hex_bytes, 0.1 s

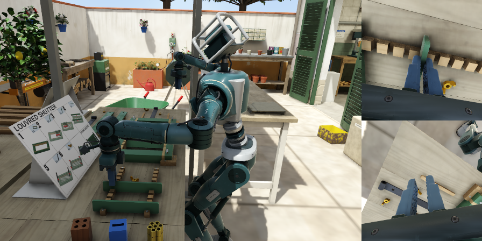R -7 383 1738, 0 100 0, 69 0 -72, 16. L -229 520 790, 1 100 0, 2 0 100, 7. Base. Camera 569, 1 34 94, 100 -3 0

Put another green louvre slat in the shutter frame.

800800800800800800DB68008017CA800800800FFF800800800
